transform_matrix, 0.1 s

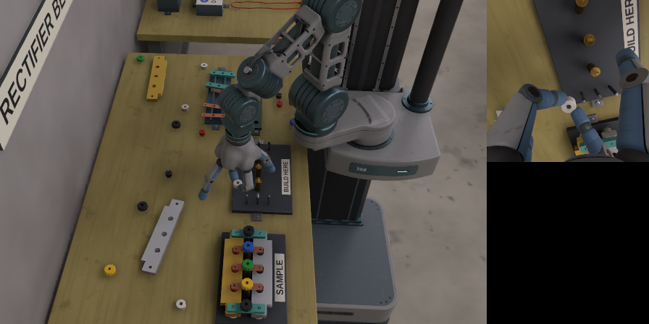R 262 -344 81, -1 0 -100, 86 51 -1, 17, tips 0 -16 156, 97 0 156, 0 20 156, -97 0 156. Base. Camera 1127 -303 1122, -67 -2 -75, -4 100 1
matrix: -0.505 0.863 -0.006 0.262 0.863 0.505 -0.004 -0.344 0.000 -0.007 -1.000 0.081; gripper: 0.017; thumb: 0.000 -0.016 0.156; index: 0.097 0.000 0.156; middle: 0.000 0.020 0.156; ring: -0.097 0.000 0.156
base: 0.000 0.000 0.000

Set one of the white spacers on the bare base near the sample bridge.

matrix: -0.507 0.862 -0.005 0.278 0.862 0.507 0.003 -0.323 0.005 -0.003 -1.000 0.074; gripper: 0.002; thumb: 0.000 -0.008 0.152; middle: 0.000 0.006 0.150
base: 0.000 0.000 -0.001
